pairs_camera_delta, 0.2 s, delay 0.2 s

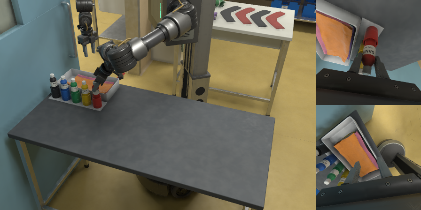R -394 -302 1938, -1 80 61, 62 -47 63, 46. L -331 -94 1783, -51 63 59, -17 59 -78, 34. Base. Camera 1142, 1 -80 -61

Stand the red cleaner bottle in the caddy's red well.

R: position x=+0 y=+0 z=+0 | L: position x=+0 y=+9 z=+6 rotation rx=+0.0 ry=-0.1 rz=+0.1 grip=-3 | base forward=+0 left=+0 turn_left=+0.0
